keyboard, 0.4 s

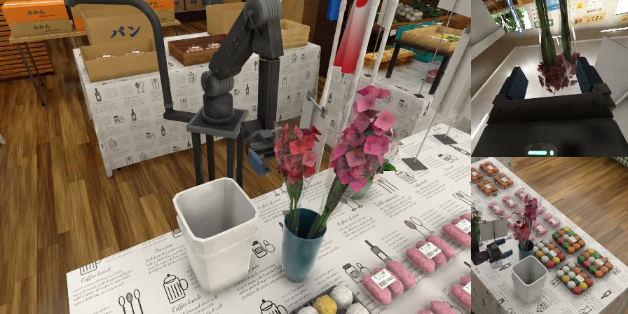R 107 452 590, 32 -3 -95, 95 0 32, 86. Camera 736, 0 59 81, 100 0 0

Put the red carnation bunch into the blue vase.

> w1
